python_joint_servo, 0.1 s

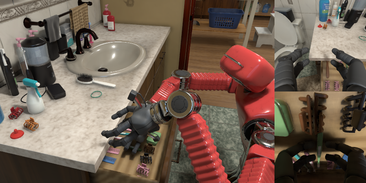R joints 123 -14 -88 67 72 -90 -7, 652 183 629, 37 -2 -93, 5 100 0, 24, tips 19 -20 131, 18 20 131, -18 20 130, -18 -19 130. L joints 118 74 -40 115 -106 88 -56, 629 420 937, 85 0 -53, 0 -100 0, 62, tips 18 39 147, 18 -39 147, -18 -39 147, -18 39 147. Torso joints 51. Camera 413 917 1392, 23 -82 -52, -96 -27 -1
right.servo_j([2.149, -0.236, -1.538, 1.168, 1.248, -1.567, -0.120])
right.gripper.move(0.024)
right.move_thumb(0.019, -0.020, 0.131)
right.move_index(0.018, 0.020, 0.131)
right.move_middle(-0.018, 0.020, 0.130)
right.move_ring(-0.018, -0.019, 0.130)
left.servo_j([2.059, 1.297, -0.703, 1.999, -1.842, 1.540, -0.979])
left.gripper.move(0.062)
left.move_thumb(0.018, 0.039, 0.147)
left.move_index(0.018, -0.039, 0.147)
left.move_middle(-0.018, -0.039, 0.147)
left.move_ring(-0.018, 0.039, 0.147)
torso.move(0.051)

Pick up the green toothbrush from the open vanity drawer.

right.servo_j([2.149, -0.236, -1.539, 1.168, 1.242, -1.562, -0.119])
right.move_index(0.018, 0.020, 0.130)
right.move_ring(-0.018, -0.020, 0.130)
left.gripper.move(0.063)
